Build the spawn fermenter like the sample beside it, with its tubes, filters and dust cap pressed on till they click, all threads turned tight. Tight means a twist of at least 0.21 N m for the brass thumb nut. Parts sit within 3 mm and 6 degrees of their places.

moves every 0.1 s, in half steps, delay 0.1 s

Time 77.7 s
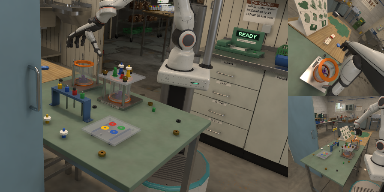C522 R427606648501600501415500552136t521448650i530682649m506683650r479677649l456667630e542487660

Rr504509494l501511488
R501486501t500506504i500494507m500494507r501497504l503499501
R501466501t500509508i500489511m500489511r500496505l501498503
R506454486t501506504i500495506m500495506r500495505
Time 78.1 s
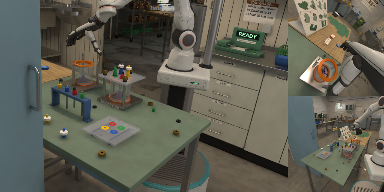C522 R427604648501600501415500552136t521451651i530681652m506682653r482682647l457674623e542486660

R517460460t500504503i500495505m500495505r500495505l501497503
R528480433t500502503
R536500415t500501501i500498501m500498501r500497503
R541512406501502499500t500505502i500496502m500497501
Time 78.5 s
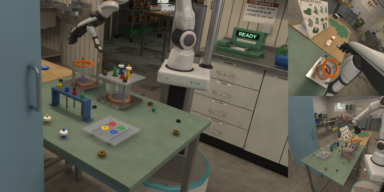C522 R431597638500600501415500553136t521457657i529674659m506675660r482676654l459670627e547485660

R542518404t500500502i501500500m500499500
R540518404t500500502
R540518404m500501500
R541516406
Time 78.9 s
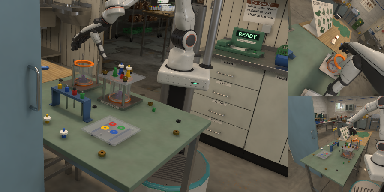C522 R440601615500600502416499554136t521458659i530674659m506674660r482675654l459670627e545487652

R541516406
R541516406497500500500
R540518404
R541518403497500497500
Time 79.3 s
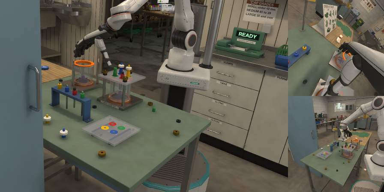C522 R449605594499600502416498554136t521458659i530674659m506674660r482675654l459670627e543489644

R540516404
R539516407499500499500
R541516406
R540516404
